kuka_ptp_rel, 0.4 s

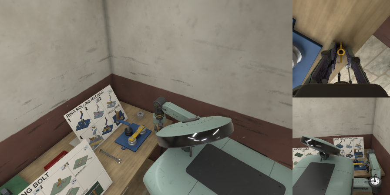R joints 101 100 -79 106 -77 98 -127, 551 -343 870, 0 0 -100, -71 -70 0, 24. Torso joints 571. Base. Camera -46 448 1843, 55 -61 -57, -74 -67 0

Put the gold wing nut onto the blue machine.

GRIP(0.0)
